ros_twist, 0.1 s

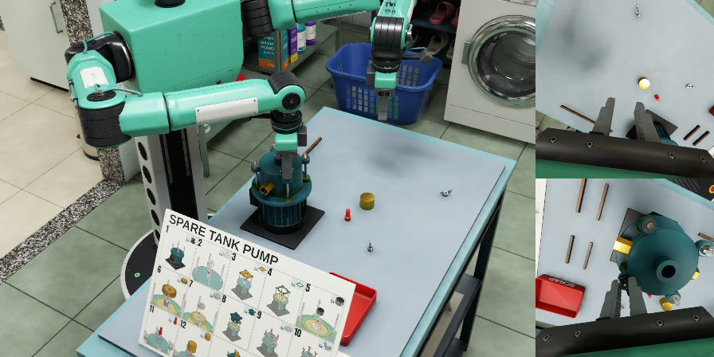R 585 -5 219, -1 0 -100, -82 57 1, 12. L 574 292 260, 0 0 -100, 73 -69 0, 30. Base. Camera 1564 -676 1123, -67 42 -61, 56 83 -4

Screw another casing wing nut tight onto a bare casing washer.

right_twist: {linear: {x: 0.000, y: 0.000, z: 0.000}, angular: {x: 0.00, y: -0.04, z: -1.99}}
right_gripper: {position: 0.007}
left_twist: {linear: {x: 0.000, y: 0.000, z: 0.000}, angular: {x: 0.00, y: 0.00, z: 0.00}}
left_gripper: {position: 0.030}
cmd_vel: {linear: {x: 0.000, y: 0.000}, angular: {z: 0.00}}
